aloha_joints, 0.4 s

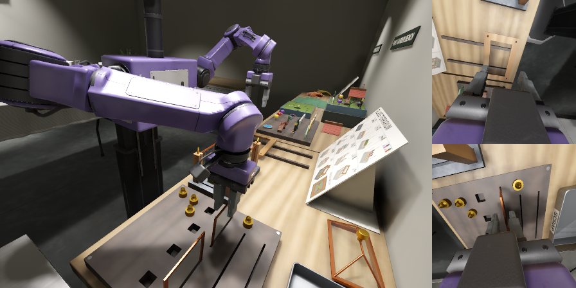R joints 110 49 66 93 -48 -97 -22, 544 -257 78, 0 0 -100, 100 2 0, 24. L joints 166 48 31 123 -22 -93 -16, 393 234 206, 0 0 -100, -100 -2 0, 67. Torso joints 747. Base. Camera 689 -560 392, -47 77 -43, 84 54 7
[2.898, 0.845, 0.536, 2.149, -0.388, -1.619, -0.279, 0.71, 1.912, 0.858, 1.148, 1.620, -0.842, -1.685, -0.384, 0.26, 0.747, 0.000, 0.000, 0.000]

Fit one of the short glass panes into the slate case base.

[2.897, 0.845, 0.536, 2.149, -0.388, -1.619, -0.279, 0.71, 1.909, 0.859, 1.146, 1.624, -0.850, -1.677, -0.384, 0.26, 0.747, 0.000, 0.000, 0.000]
